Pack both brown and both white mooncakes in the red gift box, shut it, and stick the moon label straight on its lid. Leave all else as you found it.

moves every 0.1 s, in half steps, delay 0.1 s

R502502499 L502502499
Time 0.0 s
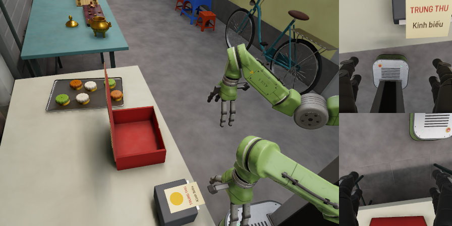C544 R564645409500600500522500402126t518426647i518574647m482574647r482426647e628610378 L555655316500600500478500598126t518574647i518426647m482426647r482574647e626608290

R495500493502500504500t500506500i500494500m500494500r500506500 L501498493502500504500
R488498486501500508500t500512500i500489500m500489500r500511500 L502490484501500508500
R473496470503500514500t500511500i500489500m500489500r500511500e504516494 L504478466502500514500
R457492453505500524500t500509499i500490499m500490499r500511499 L503468449505500524500
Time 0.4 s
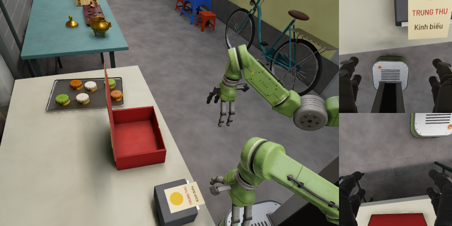C544 R561645407496600501522502402114t518435647i518565647m482565647r482435647e628612378 L555653314496600501478498598126t518574647i518426647m482426647r482574647e627608289

R447490439506500530500t500506500i500489500m500489500r500511500 L504460440507500527500
R445488438504500531500t500505500i500489500m500489500r500511500e510522487 L505458438506500530500
R454492450503500524500t500506500i500488500m500488500r500512500 L505468448503500524500
R467496466503500518500t500507500i500489500m500489500r500511500 L503480464502500516500
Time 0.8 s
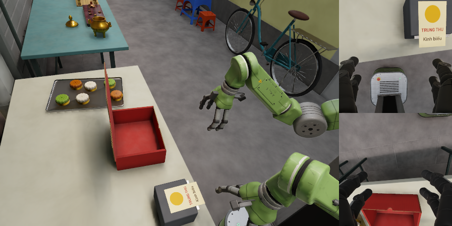C544 R549642395476597505521510403093t518443647i518552647m482552647r482448647e630618376 L555644301475597505480489597126t518574647i518426647m482426647r482574647e639612282

R482498482501500513500t500508500i500496500m500496500r500504500 L501490480501500508500
Rt500508500i500495500m500495500r500505500
R500502500t500508500
Rt500501500i500491499m500491499r500509499 L500500500
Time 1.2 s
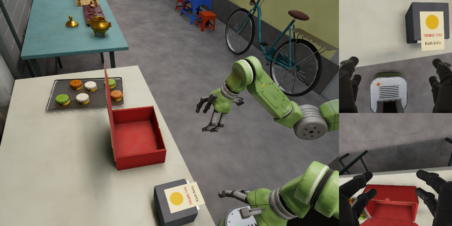C544 R545642392469595506520512403075t518453647i518544647m482544647r482456647e630621375 L555642298470595507480487597126t518574647i518426647m482426647r482574647e643614280

Rt500514499i500472495m500472495r500528495
Rt500502500i500501500m500501500r500499500
Rt500501500i500507501m500507501 L502504499
R503504501
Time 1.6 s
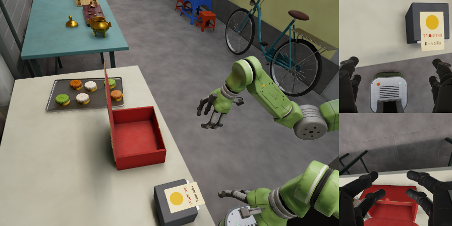C544 R545642392469595506520512403055t518461647i518532646m482532646r482469646e630621375 L555642298470595506480487597126t518574647i518426647m482426647r482574647e643613280

Ri500506500m500506500 L502504499
Rr500498500
hold
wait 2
B501497501
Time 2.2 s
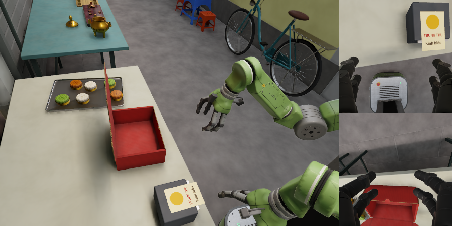C544 R546642392469595506520512403067t518458647i518542646m482542646r482458647e630621375 L555642298470595506480487597126t518574647i518426647m482426647r482574647e643614280

B503491502
B504484503
L500502504 B506479503
R500504504 B508473504
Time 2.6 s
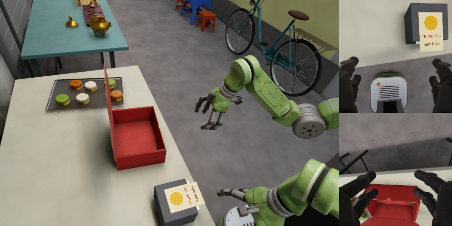C544 R544642393469595506520513403067t518458647i518542646m482542646r482458647e628621378 L554642299470595506480487597126t518574647i518426647m482426647r482574647e641614283

B510468506
B511463507
B512458508
B514454508
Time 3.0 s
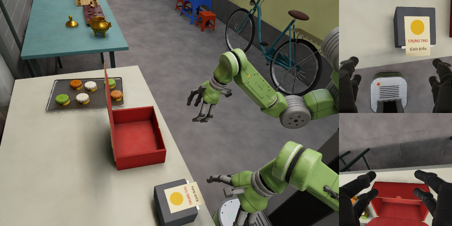C544 R536642404469595505522513403067t518458647i518542646m482542646r482458647e621621389 L547642311470595506478487597126t518574647i518426647m482426647r482574647e635614295

B515450509
B516446510
B517443511
B518440511
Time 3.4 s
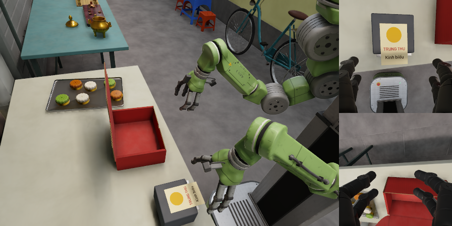C544 R523642420469595504524512404067t518458647i518542646m482542646r482458647e608621408 L537642327470595505476487596126t518574647i518426647m482426647r482574647e625614314

B519438511
B519436511
B519435512
B519435512
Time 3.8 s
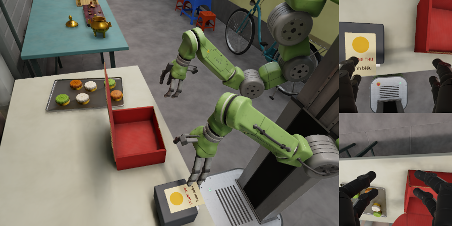C544 R506642440469595503528512405067t518458647i518542646m482542646r482458647e591621430 L523642347470595504472487595126t518574647i518426647m482426647r482574647e612614337

B520435512
B520435512
B519437511
B519438511
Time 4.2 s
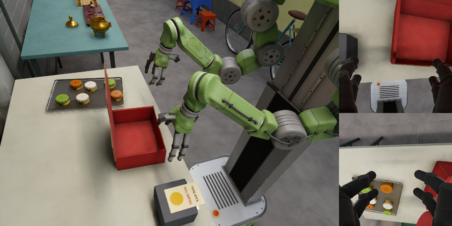C544 R487642460469595502531512406067t518458647i518542646m482542646r482458647e573621453 L508642368470595503469487594126t518574647i518426647m482426647r482574647e597614360

B518440511
B517443511
B516446510
B515450509
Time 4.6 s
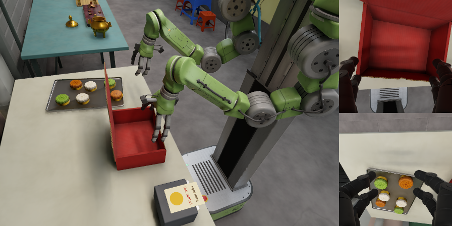C544 R469642478469595501534512407067t518458647i518542646m482542646r482458647e555621473 L493642386470595502466488593126t518574647i518426647m482426647r482574647e582614382

B514454508
L502502498500500502500 B513458507
B511463507
B509468506
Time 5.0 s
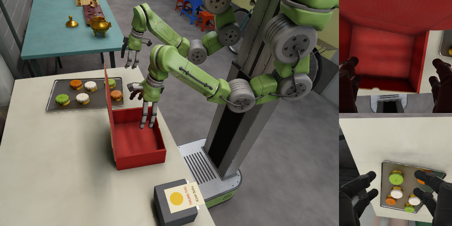C544 R455642491469595500537512408067t518458647i518542646m482542646r482458647e541621489 L480642400469595501463487592126t518574647i518426647m482426647r482574647e570614398

B507474505
B506480504
B504485503
B503491501
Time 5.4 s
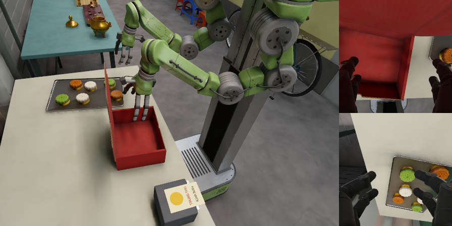C544 R446642499469595500538512408067t518458647i518542646m482542646r482458647e533621498 L473642408469595500462487592126t518574647i518426647m482426647r482574647e564614407

hold
hold
hold
hold
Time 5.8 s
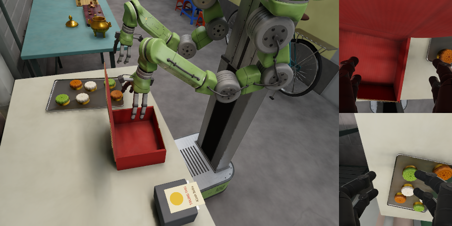C544 R444642500469595500538512408067t518458647i518542646m482542646r482458647e531621499 L472642410469595500462487592126t518574647i518426647m482426647r482574647e562614409

hold
hold
R500506500 L500506500
R502518500e500516500 L502518500e500516500
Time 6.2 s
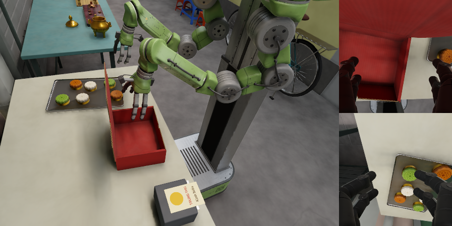C544 R445642500469595500538512408067t518458647i518542646m482542646r482458647e531621499 L472642409469595500462487592126t518574647i518426647m482426647r482574647e562614409

R502528500e500528500 L502528500e500528500
R502526500e498526500 L502528500e498526500
R500514500 L500514500e498512500
hold
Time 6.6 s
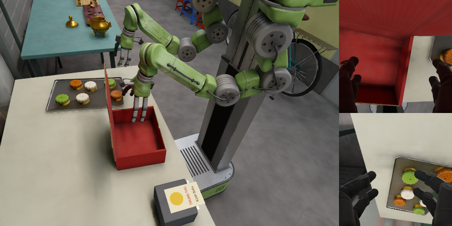C544 R445646500469595500538512408067t518458647i518542646m482542646r482458647e531626499 L472646409469595500462487592126t518574647i518426647m482426647r482574647e562618409

hold
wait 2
E507501
E530505
E561511
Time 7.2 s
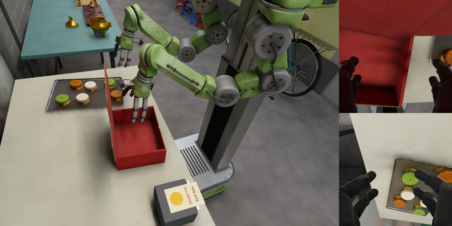C544 R445647500469595500538512408067t518458647i518542646m482542646r482458647e531626499 L472647409469595500462487592126t518574647i518426647m482426647r482574647e562619409

E588515
E597517
E583514
E553509
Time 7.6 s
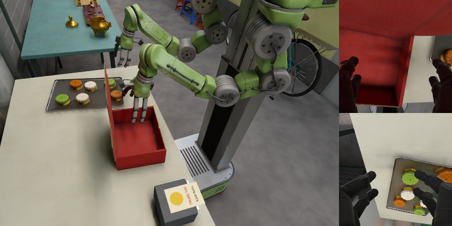C544 R445647500469595500538512408067t518458647i518542646m482542646r482458647e531626499 L472647409469595500462487592126t518574647i518426647m482426647r482574647e562619409

hold
hold
hold
hold
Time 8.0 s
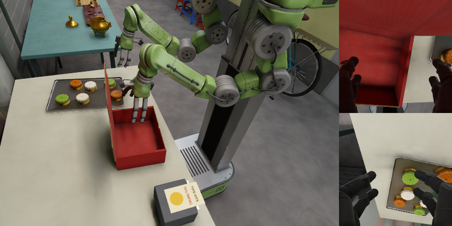C544 R445647500469595500538512408067t518458647i518542646m482542646r482458647e531626499 L472647409469595500462487592126t518574647i518426647m482426647r482574647e562619409

hold
hold
R501506484498502499500 L505500485500498500500
R501512465497504497500 L512500464501494498500
R499520437497506497500 L519500435499490496500
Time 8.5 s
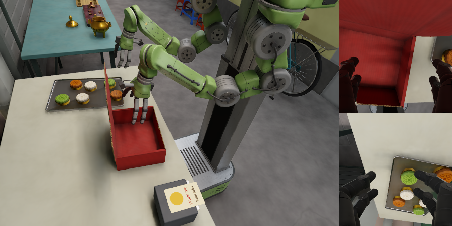C544 R445647499469595499538512408067t518458647i518542646m482542646r482458647e531626499 L472647408469595500461487591126t518574647i518426647m482426647r482574647e562619409

R499528413495508496500 L524500411497486495500
R498532401491510495500 L528500400497484495500
R500534397492510493500 L528500393499484496500
R499534399492510493500 L528498393500484494500
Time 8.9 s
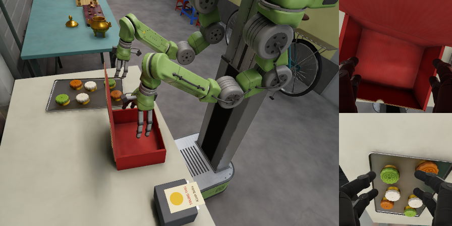C544 R444654479473596497531506405067t518458647i518542646m482542646r482458647e528628497 L478646388472596496451489587126t518574647i518426647m482426647r482574647e564618406

R497530405491510495500 L527500395498484493500
R499524426493508496500 L528498393496484492500
R500516454494504498500 L530498394498484493500
R500508479 L530498394497484495500
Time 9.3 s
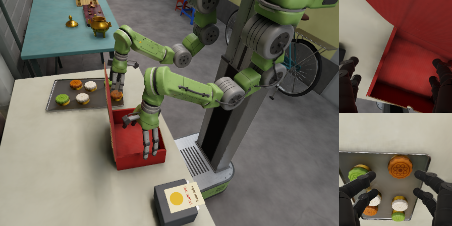C544 R444659460476597495525501403067t518458647i518542646m482542646r482458647e523630492 L484646364478597493441492580126t518574647i518426647m482426647r482574647e562615401

L529498396497484495500
L529498396498484493500
L527500395496484492500
L527500397496484494500
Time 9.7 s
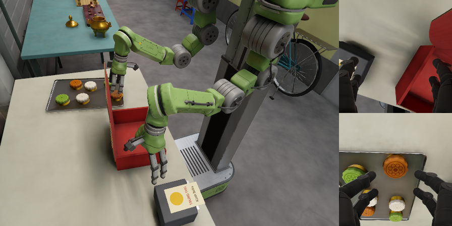C544 R444660459476597494525500403067t518458647i518542646m482542646r482458647e522631492 L490645341483598491431495572126t518574647i518426647m482426647r482574647e558612393

L526498406497484495500
L521498427497488497500
L513498454496492499500
L507500479498496499500
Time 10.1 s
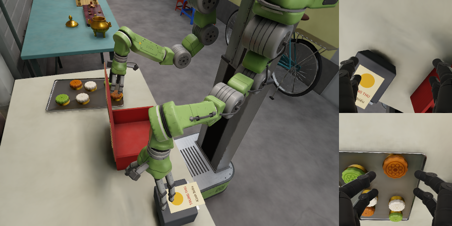C544 R444660459476597494525500403067t518458647i518542646m482542646r482458647e522631492 L495645322487599488424498565126t518574647i518426647m482426647r482574647e554609383

hold
hold
hold
hold
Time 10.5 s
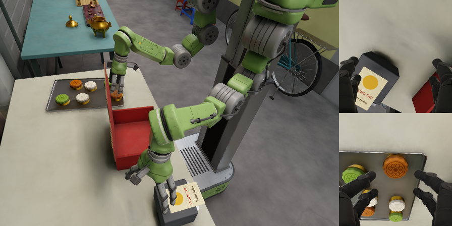C544 R444660459476597494525500403067t518458647i518542646m482542646r482458647e523631492 L496645321488599488424499564126t518574647i518426647m482426647r482574647e553608381

hold
hold
L501500503
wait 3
R502514501t500505500i500495500m500495500r500505500
R502528501
R501546503t500505500i500495500m500495500r500505500
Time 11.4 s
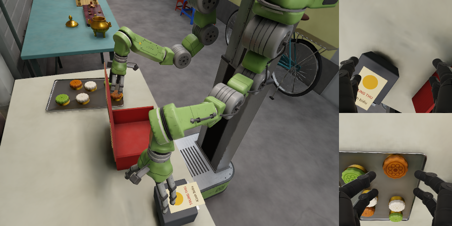C544 R444661459476597494525500403066t518459647i518541646m482541646r482459647e523631492 L496645321488598488424499564126t518574647i518426647m482426647r482574647e553608382

R501560503t500505500i500495500m500495500r500505500
R502552501t500505500i500495500m500495500r500505500
R502534501t500505500i500495500m500495500r500505500
R502518501t500501500i500500501m500495500r500505500
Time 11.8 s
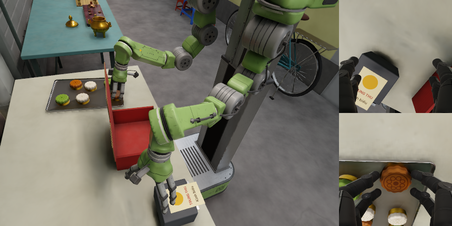C544 R444671459477597494525500403053t518466647i518535646m482535646r482465647e525635493 L496645321488598488424499564126t518574647i518426647m482426647r482574647e553608382

Rm500495500r500505500
Rt500503499i500496499m500497499r500503499
Rt500507499i500490498m500492499r500508499
Rr500508498
Rt500507499m500492499
hold
R502500501
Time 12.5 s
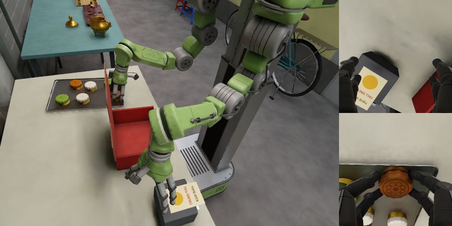C544 R444673459476597494525500403049t519468647i518533647m482532646r482469646e526636493 L496645321488598488424499564126t518574647i518426647m482426647r482574647e553608382

R501486503r500508499
R500464500
R504434493
R512416481
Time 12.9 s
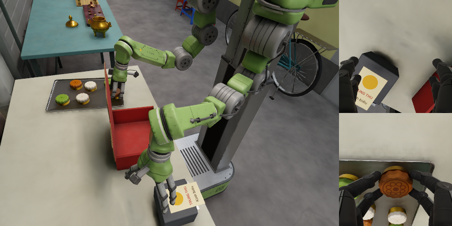C544 R444668459476597494525500403049t519468647i518533647m482532646r482469647e525635493 L496645321488598488424499564126t518574647i518426647m482426647r482574647e553608382

R530424453
R547444427
R553458414
R550466409
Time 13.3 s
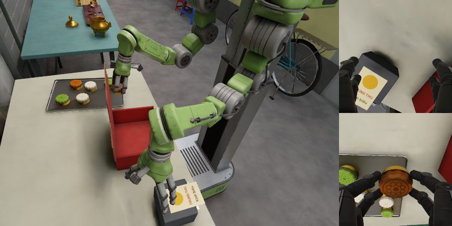C544 R451653447476597494525500403049t519468647i518533647m482532646r482469647e523629489 L496645321488598488424499564126t518574647i518426647m482426647r482574647e553608382

R548474404
R545482401
R538488397e486478447
R532496395e483480442
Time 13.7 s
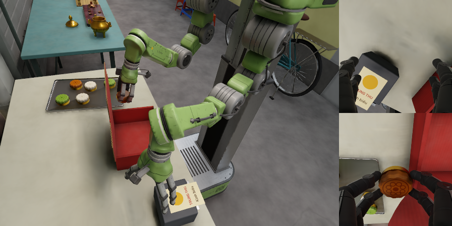C544 R461648426476597495525501403049t519468647i518533647m482532646r482469647e521625480 L496645321488598488424499564126t518574647i518426647m482426647r482574647e553608382

R527500395498500499500e485482436
R527502395
R526502395
R526502395
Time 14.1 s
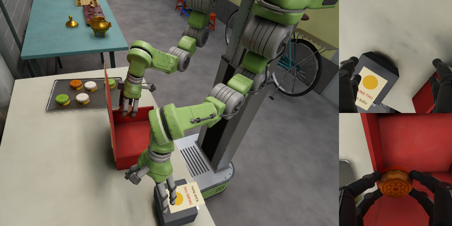C544 R467648402476597495525501403049t519468647i518533647m482532646r482469647e518621467 L496645321488598488423499564126t518574647i518426647m482426647r482574647e553608382

R525502397
R523502404
R517502428
R511502453
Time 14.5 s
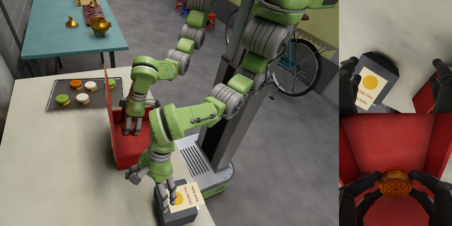C544 R472648380476597495525501403049t519468647i518533647m482532647r482469647e517616451 L496645321488598488424499564126t518574647i518426647m482426647r482574647e553608382

R504502480
hold
hold
R501500503
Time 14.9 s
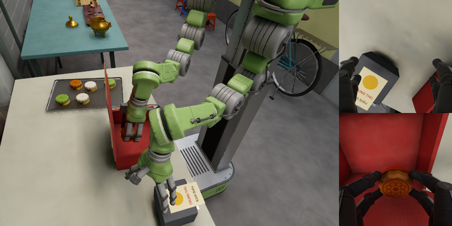C544 R473648376476597494525500403049t519468647i518533647m482532647r482469647e517614446 L496645321488598488424499564126t518574647i518426647m482426647r482574647e554608382

R501502503
R501512503
R499524502
R499546504
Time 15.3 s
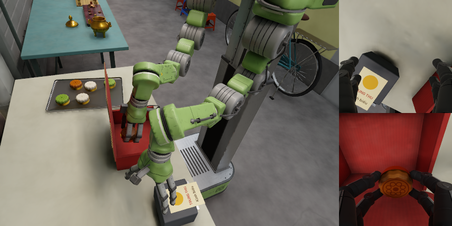C544 R473649376476597494525500403049t519468647i518533647m482532647r482469647e517615447 L496645321488598488424499564126t518574647i518426647m482426647r482574647e553608382

R499564504
R501574504
R501572503
R501560503
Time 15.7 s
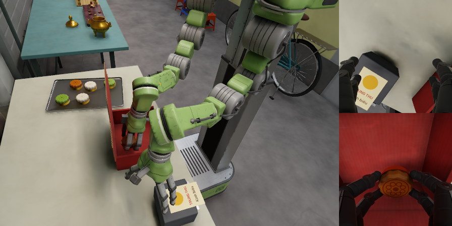C544 R473664376476597494525500403049t519468647i518533647m482532647r482469647e517620449 L496645321488598488424499564126t518574647i518426647m482426647r482574647e553608382

R501544503
R501530503
R501520503
R501510503
